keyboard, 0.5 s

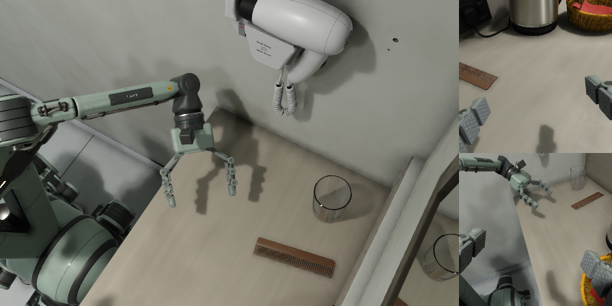R -411 761 97, 58 47 67, 56 37 -74, 116. L -136 956 350, 12 51 -85, -96 -15 -23, 116. Camera 1050, -8 90 43, 100 8 0

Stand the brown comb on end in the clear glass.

L> d52 s28 i9 q11 j5
